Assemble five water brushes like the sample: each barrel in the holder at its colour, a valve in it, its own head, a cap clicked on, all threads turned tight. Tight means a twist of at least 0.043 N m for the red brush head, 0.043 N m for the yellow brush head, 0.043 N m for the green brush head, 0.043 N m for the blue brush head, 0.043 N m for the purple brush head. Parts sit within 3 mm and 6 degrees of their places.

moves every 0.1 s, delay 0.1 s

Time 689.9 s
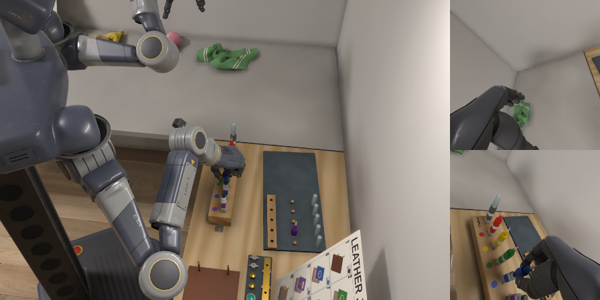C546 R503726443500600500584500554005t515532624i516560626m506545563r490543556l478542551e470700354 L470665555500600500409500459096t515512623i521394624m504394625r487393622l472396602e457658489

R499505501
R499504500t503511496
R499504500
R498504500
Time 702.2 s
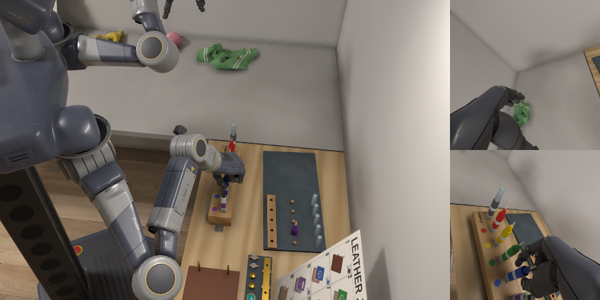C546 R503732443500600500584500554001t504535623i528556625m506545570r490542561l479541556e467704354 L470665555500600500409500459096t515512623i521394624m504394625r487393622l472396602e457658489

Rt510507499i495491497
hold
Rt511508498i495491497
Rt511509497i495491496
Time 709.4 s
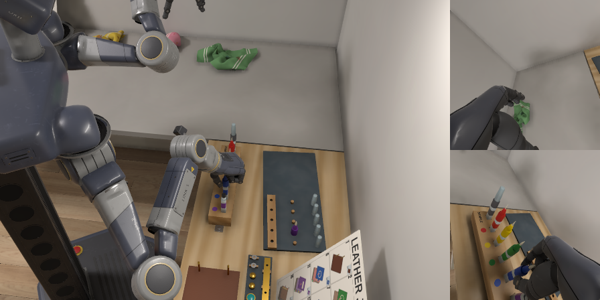C546 R503732442500600500584500554010t519529624i515563626m506545570r490542561l479541556e467704354 L470665555500600500409500459096t515512623i521394624m504394625r487393622l472396602e457658489

Rt487504500i513496500
Rt490507500i510494500
Rt497508499i503492499
Rt504511499i496489498
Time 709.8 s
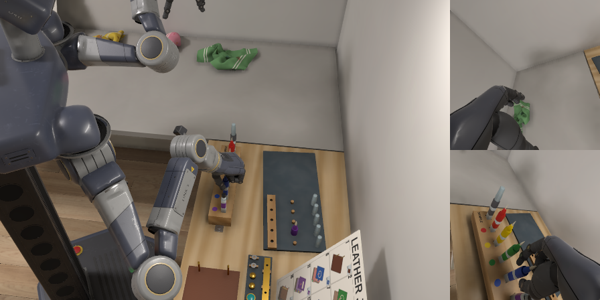C546 R503732442500600500584500554006t505531624i528561626m506545570r490542561l479541556e467704354 L470665555500600500409500459096t515512623i521394624m504394625r487393622l472396602e457658489

Rt509512498i493487496
Rt510508499i494490497
Ri495491497
Rt510508498
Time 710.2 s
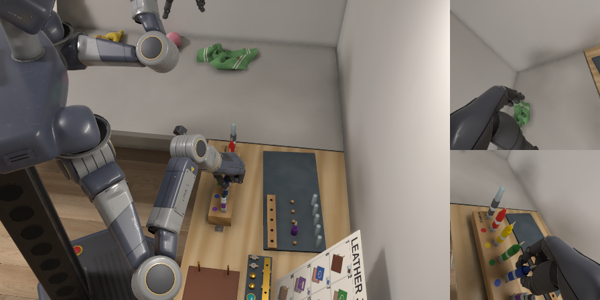C546 R503732442500600500584500554000t506536624i526555626m506545570r490542561l479541556e467704354 L470665555500600500409500459096t515512623i521394624m504394625r487393622l472396602e457658489

Rt510509497i495490496
Rt510510496i495490495
Rt510511496i495489495
Rt509512495i496488495
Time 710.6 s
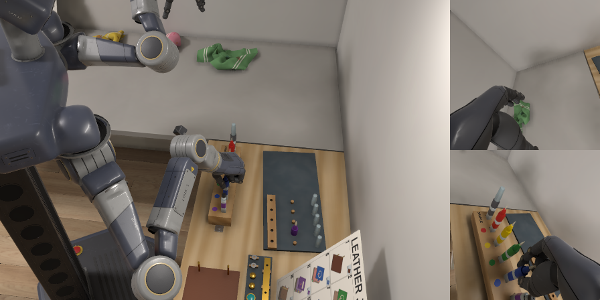C546 R503732442500600500584500554003t511533625i522558626m506545570r490542561l479541556e467704354 L470665555500600500409500459096t515512623i521394624m504394625r487393622l472396602e457658489

hold
Rt506514495
Rt501500500i498501500
Rt501497500i498504500
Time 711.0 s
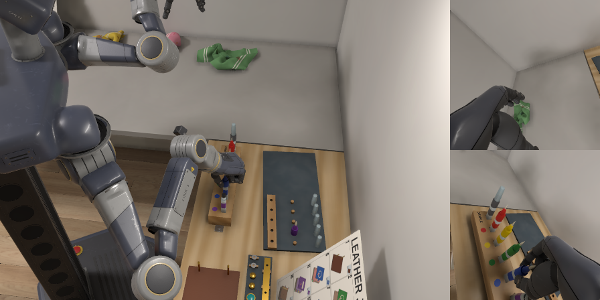C546 R503732442500600500584500554005t518532624i517559626m506545570r490542561l479541556e467704354 L470665555500600500409500459096t515512623i521394624m504394625r487393622l472396602e457658489

Rt500496500i498505500
Rt498497499i502503499
Rt492499500i508501500
Rt487503500i512497500
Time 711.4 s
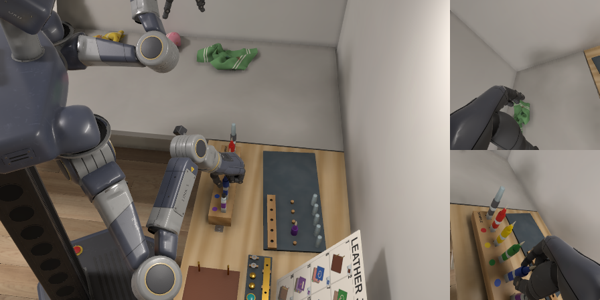C546 R503732442500600500584500554011t518528624i515563626m506545570r490542561l479541556e467704354 L470665555500600500409500459096t515512623i521394624m504394625r487393622l472396602e457658489

Rt487506500i512495500
Rt493507499i506493499
Rt502510499i499491498
Rt508512498i494488497
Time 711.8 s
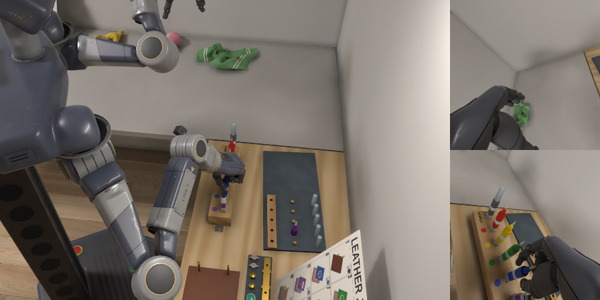C546 R503732442500600500584500554004t504533624i529559625m506545570r490542561l479541556e467704354 L470665555500600500409500459096t515512623i521394624m504394625r487393622l472396602e457658489

Rt509512498i493488497
Rt510507499i495491497
hold
Rt511508498i496491496
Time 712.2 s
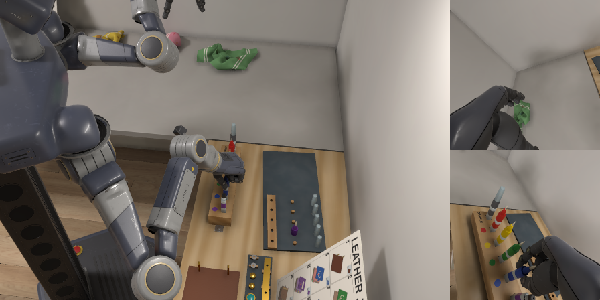C546 R503732442500600500584500554000t506536624i525555626m506545570r490542561l479541556e467704354 L470665555500600500409500459096t515512623i521394624m504394625r487393622l472396602e457658489

Rt511509497i495491496
Rt511510496i495490496
Ri495489495
Rt509513495i496488495
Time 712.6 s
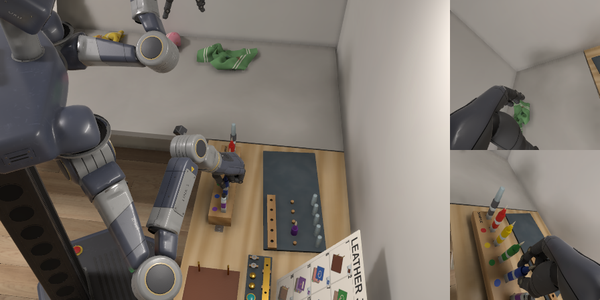C546 R503732442500600500584500554004t511533624i522558626m506545570r490542561l479541556e467704354 L470665555500600500409500459096t515512623i521394624m504394625r487393622l472396602e457658489

hold
Rt506514495
Rt502498500i499502500
Rt500496500i499505500
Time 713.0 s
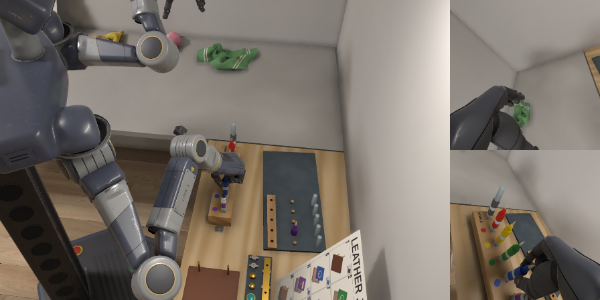C546 R503732442500600500584500554005t518532624i516559626m506545570r490542561l479541556e467704354 L470665555500600500409500459096t515512623i521394624m504394625r487393622l472396602e457658489

Rt498496500i500505500
R499500501t494498500i505503500
Rt488501500i510499500
Rt486505500i512495500
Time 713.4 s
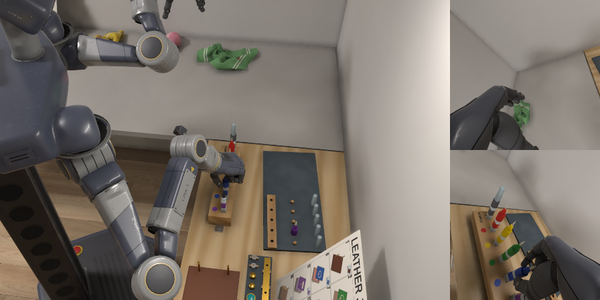C546 R503732443500600500584500554011t516528624i517564626m506545570r490542561l479541556e467704354 L470665555500600500409500459096t515512623i521394624m504394625r487393622l472396602e457658489

Rt491507500i509494500
Rt499509499i502492499
Rt506511498i496489497
Rt509512497i493487496
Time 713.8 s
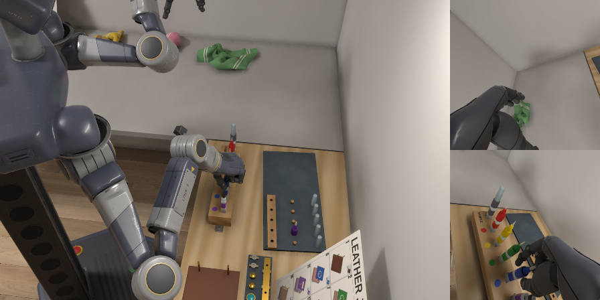C546 R503732443500600500584500554002t504534624i529558626m506545570r490542561l479541556e467704354 L470665555500600500409500459096t515512623i521394624m504394625r487393622l472396602e457658489

Rt510507499i495491497
hold
Rt510507498i495491496
Rt510508497
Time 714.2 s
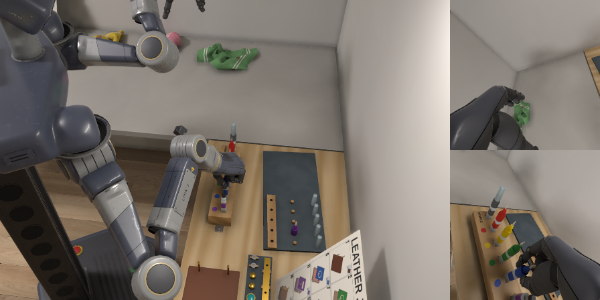C546 R503732443500600500584500554000t507536624i526556626m506545570r490542561l479541556e467704354 L470665555500600500409500459096t515512623i521394624m504394625r487393622l472396602e457658489

Rt511510496i495490495
Ri495489496
Rt510512496
Ri497488496
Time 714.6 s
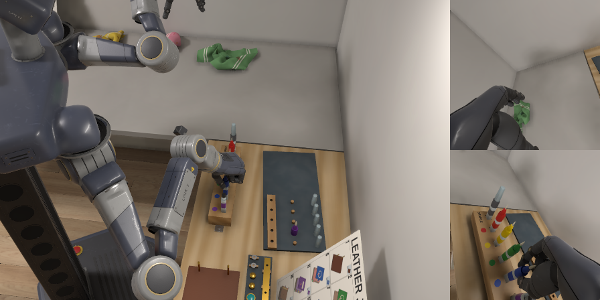C546 R503732443500600500584500554004t511533624i522558626m506545570r490542561l479541556e467704354 L470665555500600500409500459096t515512623i521394624m504394625r487393622l472396602e457658489

hold
Rt501499500i498501500
Rt500496500i499504500
Rt499496499
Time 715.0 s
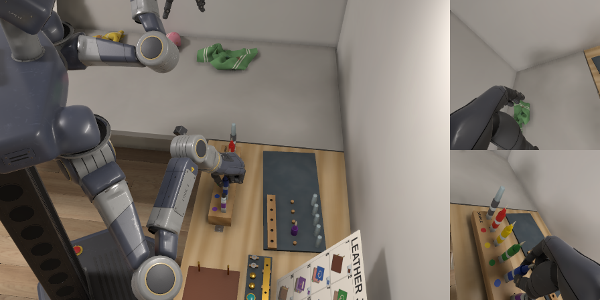C546 R503732443500600500584500554006t519532624i516560626m506545570r490542561l479541556e467704354 L470665555500600500409500459096t515512623i521394624m504394625r487393622l472396602e457658489

Rt496497499i503503499
Rt491500500i509501500
Rt486504500i512497500
Rt488506500i511495500
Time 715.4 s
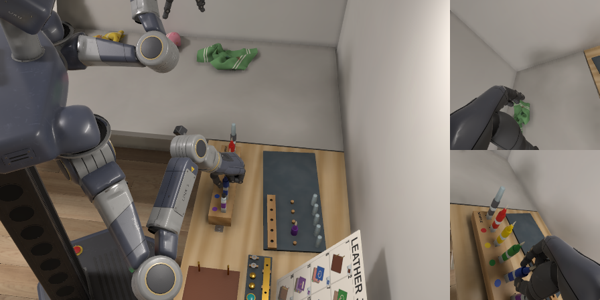C546 R503732443500600500584500554011t514528624i519563626m506545570r490542561l479541556e467704354 L470665555500600500409500459096t515512623i521394624m504394625r487393622l472396602e457658489

Rt495508499i505493499
Rt504510499i498490498
Rt509512498i494487496
Rt510508499i494490497
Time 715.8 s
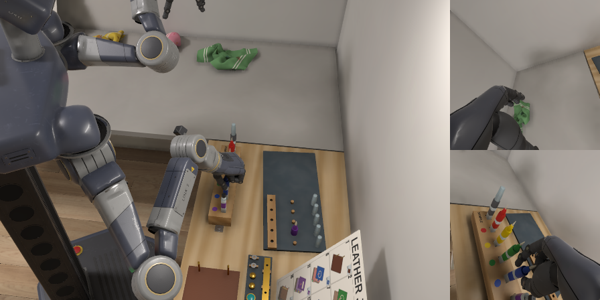C546 R503732443500600500584500554000t505536623i528556625m506545570r490542561l479541556e467704354 L470665555500600500409500459096t515512623i521394624m504394625r487393622l472396602e457658489

Rt510507499
Ri495491497
Rt510509497i495490496
Ri495490495
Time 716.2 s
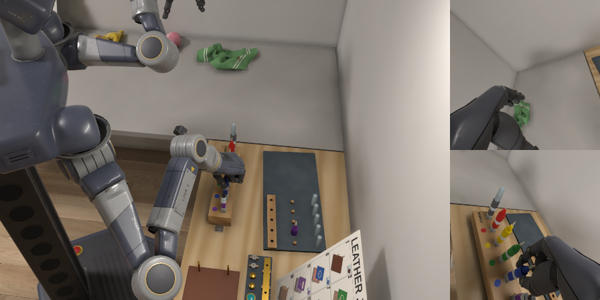C546 R503732443500600500584500554001t508535624i525557626m506545570r490542561l479541556e467704354 L470665555500600500409500459096t515512623i521394624m504394625r487393622l472396602e457658489

Rt510511496i495489495
Ri495489495
R498500500t508513496i496488496
Rt507514495
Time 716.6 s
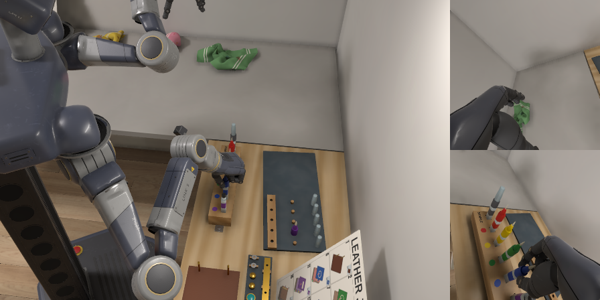C546 R503732443500600500584500554005t514532624i520559626m506545570r490542561l479541556e467704354 L470665555500600500409500459096t515512623i521394624m504394625r487393622l472396602e457658489

Rt504500499i498500500
Rt503497499i499503500
Rt503495500i499504500
Rt500497500i502504500
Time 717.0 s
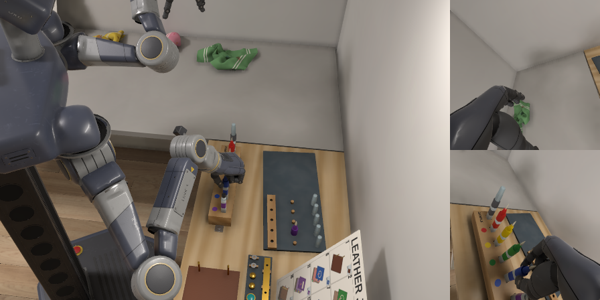C546 R503732443500600500584500554007t516531624i516560626m506545570r490542561l479541556e467704354 L470665555500600500409500459096t515512623i521394624m504394625r487393622l472396602e457658489

Rt493499500i506502500
Rt488503500i511498500
Rt487505500i512495500
Rt492507500i507493500
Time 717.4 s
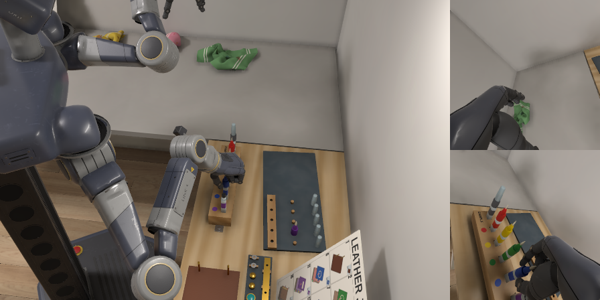C546 R503732442500600500584500554011t511528624i522564626m506545570r490542561l479541556e467704354 L470665555500600500409500459096t515512623i521394624m504394625r487393622l472396602e457658489

Rt500509499i500491498
Rt507512498i495488496
Rt510512498i494487496
Rt510507499i495491497
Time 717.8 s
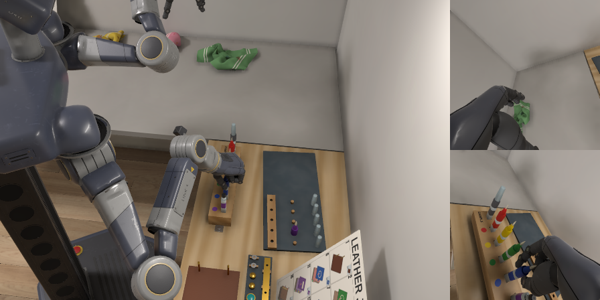C546 R503732443500600500584500554000t505537623i527555625m506545570r490542561l479541556e467704354 L470665555500600500409500459096t515512623i521394624m504394625r487393622l472396602e457658489

Rt510507499
Rt510508498i495491496
Rt511509497i495491496
Rt511510496i495490495
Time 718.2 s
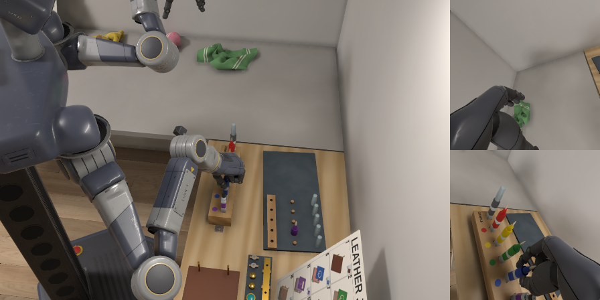C546 R503732443500600500584500554001t507535624i525556626m506545570r490542561l479541556e467704354 L470665555500600500409500459096t515512623i521394624m504394625r487393622l472396602e457658489

Rt511511496i495490496
Rt512511496
Rt512512496i497489496
hold
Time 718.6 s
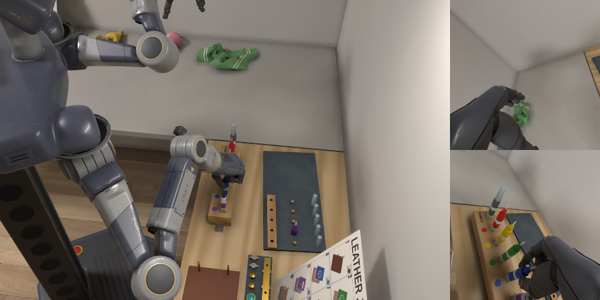C546 R503732443500600500584500554004t509533624i519558626m506545570r490542561l479541556e467704354 L470665555500600500409500459096t515512623i521394624m504394625r487393622l472396602e457658489

Rt507509497i499491497
Rt508502499i499499499
Rt508496500i498505500
Rt507496500i498506500
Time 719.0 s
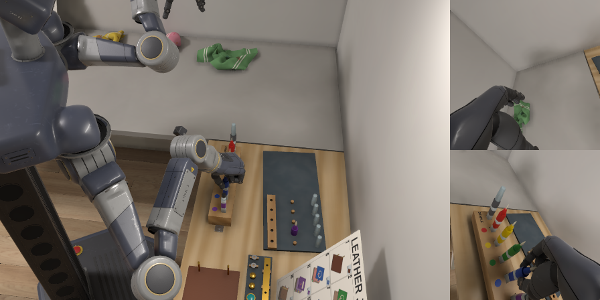C546 R503732443500600500584500554006t511531624i516559626m506545570r490542561l479541556e466704354 L470665555500600500409500459096t515512623i521394624m504394625r487393622l472396602e457658489

Ri499504500
Rt500498500i500502500
Ri501501500
Rt500501500i499500500
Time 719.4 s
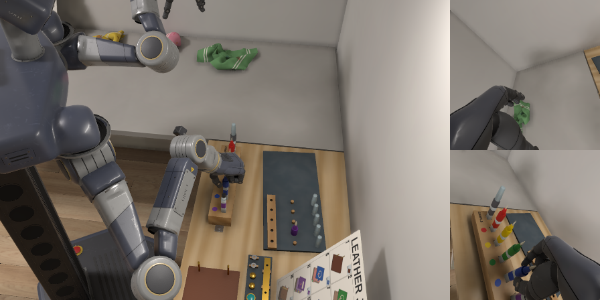C546 R503732443500600500584500554013t518527624i516564626m506545570r490542561l479541556e467704354 L470665555500600500409500459096t515512623i521394624m504394625r487393622l472396602e457658489

Rt499501501i500501500m500500502r500499501
Rt497501501m500499504r500498504l500500502
Ri500501500
Rt498498500i500503500m500499503
Rr500500501l500499501
hold
Rl500499501
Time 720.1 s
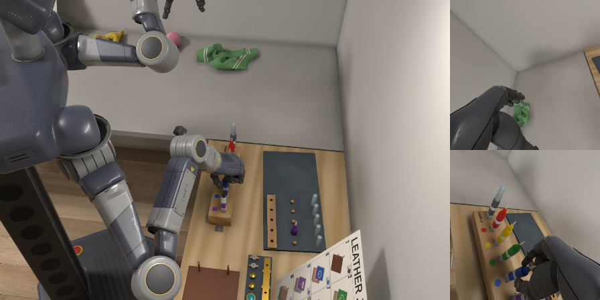C546 R503732443500600500584500554014t515526624i515567626m507544574r490540565l479540558e467704354 L470665555500600500409500459096t515512623i521394624m504394625r487393622l472396602e457658489

R499497500
R499491500l500500501
R499484500
R500477500
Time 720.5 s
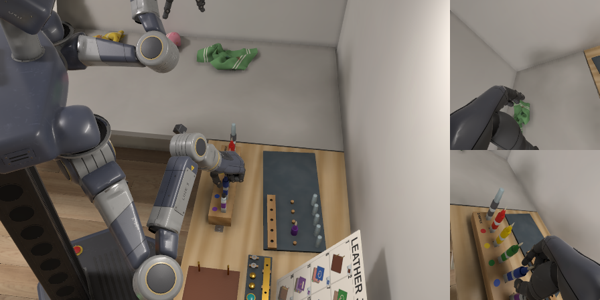C546 R503730442500600500584500554015t515526624i515568626m507544574r490540566l478539559e467703354 L470665555500600500409500459096t515512623i521394624m504394625r487393622l472396602e457658489

R507479497t500501500i499499500
R522491489500499500500
R534503482500498500500
R540510479e490498492
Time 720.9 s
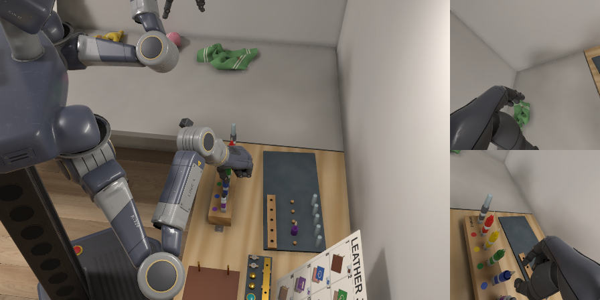C546 R509724439500600500583500555014t515527624i515567626m507544574r490540566l478539559e470700353 L470665555500600500409500459096t515512623i521394624m504394625r487393622l472396602e457658489

R540513479500498500500
R540515479
R540515480500498499500
R540515480500498499500
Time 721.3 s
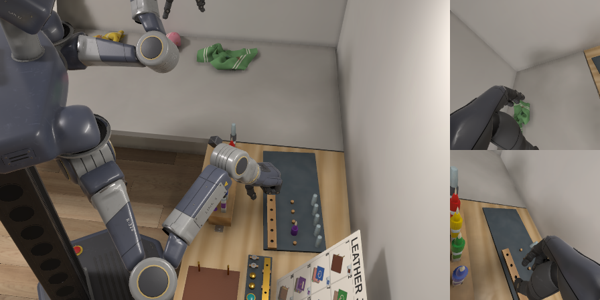C546 R528730430499600500582501557013t515527624i515567626m507544574r490540566l478539559e466700351 L470665555500600500409500459096t515512623i521394624m504394625r487393622l472396602e457658488

R539516480
R538516480500499500500e508499505
R534514482500498500500e510497505
R525510486e508498505
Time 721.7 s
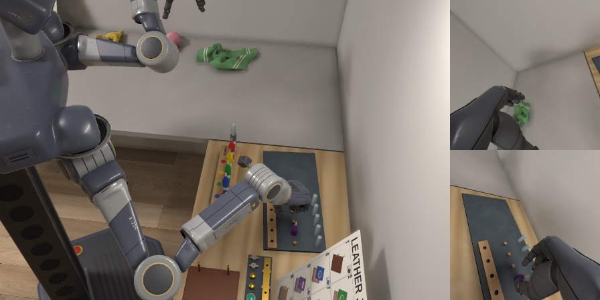C546 R543737422499600500581501559013t515527624i515567626m507544574r490540566l478539559e468700352 L470665555500600500409500459096t515512623i521394624m504394625r487393622l472396602e457658488

R515506492
R506502497
hold
hold
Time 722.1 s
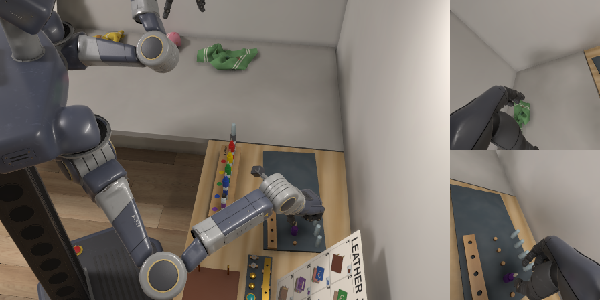C546 R551740418499600500580501560013t515527624i515567626m507544574r490540566l478539559e470700354 L470665555500600500409500459096t515512623i521394624m504394625r487393622l472396602e458658489

R497505500499500499500
R496513500
R496519500500500499500
R498522500
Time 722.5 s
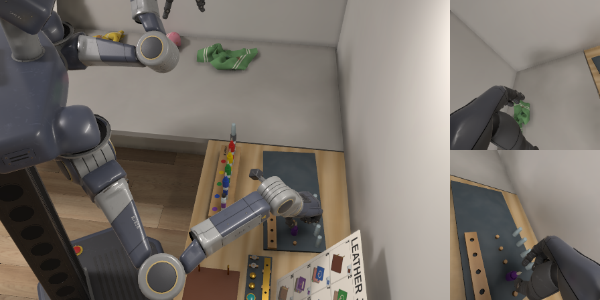C546 R550744418500600499580500560013t515527624i515567626m507544574r490540566l478539559e469701354 L470665555500600500409500459096t515512623i521394624m504394625r487393622l472396602e457658489

R499520500
R499517501
R499512500e499503501
R499507500
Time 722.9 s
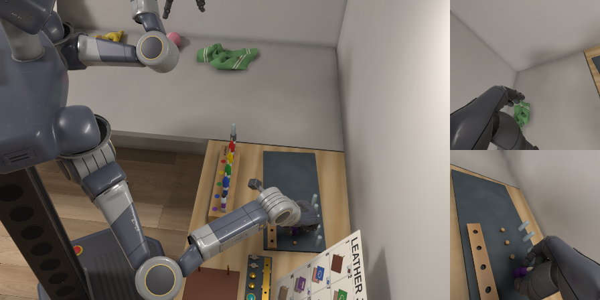C546 R550753418500600500580500560013t515527624i515567626m507544574r490540566l478539559e467706356 L470665555500600500409500459096t515512623i521394624m504394625r487393622l472396602e457658489

hold
R498500501
Rt500504500i501495500
Ri501494500
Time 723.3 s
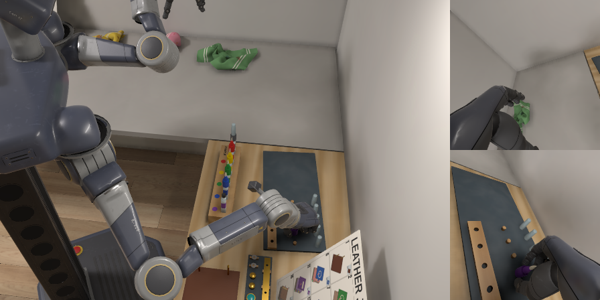C546 R550754418501600499580500560013t515527624i515567626m507544574r490540566l478539559e467706356 L470665555500600500409500459096t515512623i521394624m504394625r487393622l472396602e458658489

Rt500505500i501494500
Rt500504500i501494500
Rt500500499i500498500
Rt500504499i500494498m500500499
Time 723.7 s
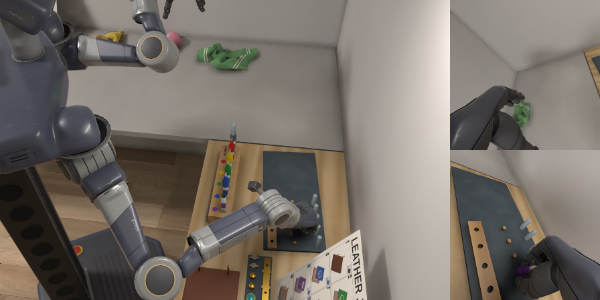C546 R550754418501600500580500560007t515531625i516561626m507544574r490540566l478539559e467707356 L470665555500600500409500459096t515512623i521394624m504394625r487393622l472396602e457658489

Rt501509497i501490496m500500497r500500497l500500498
Rt501512497i502489496l501500497
Rm500500497
Rt501512497m500500497r500500497l501501498
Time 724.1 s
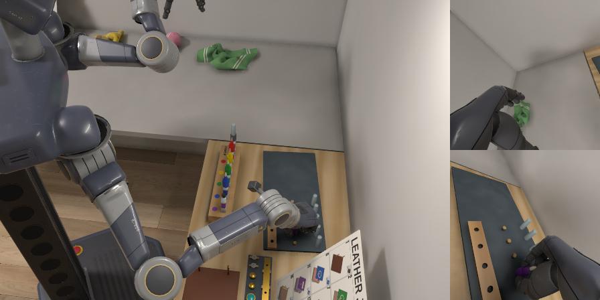C546 R550754418501600500580500560005t515531624i516559625m507544572r491540563l479540557e467707356 L470665555500600500409500459096t515512623i521394624m504394625r487393622l472396602e458658489

Rm500500497l501500498
Rt502512497m500500497r500500497l500500498
hold
R499498500m500500497r499500497l500500498
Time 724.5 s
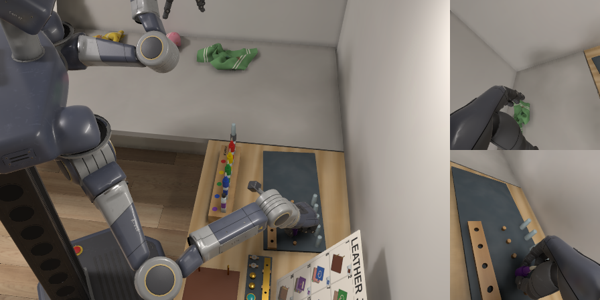C546 R550754418501600500580500560005t515531624i516559625m507544568r491540560l479540555e467707356 L470665555500600500409500459096t515512623i521394624m504394625r487393622l472396602e458658489

R499493500
R498487501m500500497r500501498l500501498
R490479504
R479473506500501500500m500500497r500501499l500501498
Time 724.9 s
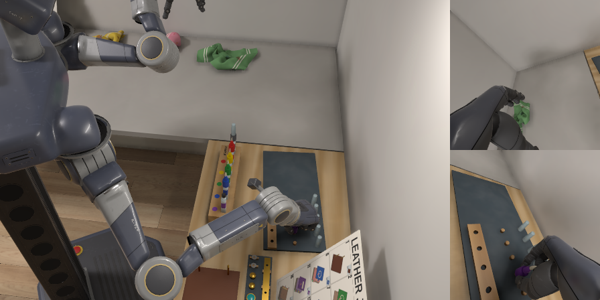C546 R550751418501600500580500560005t515532624i516559625m507544565r490540558l479540553e467706355 L470665555500600500409500459096t515512623i521394624m504394625r487393622l472396602e458658489

R468470510500502500500
R461470512500502500500m500501498r499501499l500501499e490493489
R457472513500502500500e490493489
R455474513
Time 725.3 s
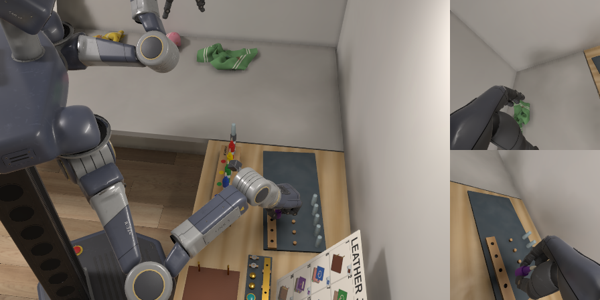C546 R536738422501600500581499558005t515532624i516559625m507545563r490541557l478541551e463703351 L470665555500600500409500459096t515512623i521394624m504394625r487393622l472396602e458658489

R454477514500502501500r500502499
R453479514
R451482513500502501500
R452485512e496498497
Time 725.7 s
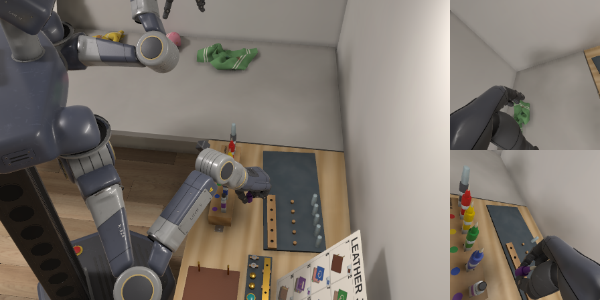C546 R516728428501600500583499556005t515532624i516559625m507545562r490543556l478542551e459703348 L470665555500600500409500459096t515512623i521394624m504394625r487393622l472396602e457658489

R462491509500501500500e498497498
R473496505
R486499503
R495499501
